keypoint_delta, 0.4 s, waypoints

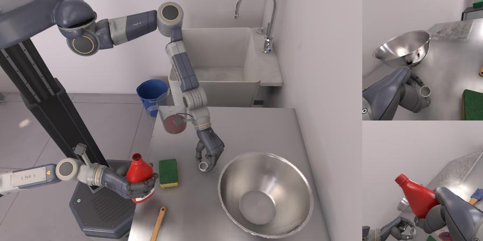R -138 627 358, 87 21 44, 46 -7 -88, 20, tips 18 26 124, 20 68 124, 3 53 128, -13 58 120, -27 66 109. L 22 750 445, -24 93 -29, -71 4 70, 15, tips 15 -24 124, 15 -64 126, 7 -44 63, -10 -42 56, -22 -41 51. Camera 793, -6 75 66, 100 8 0

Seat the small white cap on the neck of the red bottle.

R500499500507501486493503512t502538485i500495499m502483492r500499499l500500500 L507487521555516536537518558t501486497i502512497m500499499r500499499l500499499
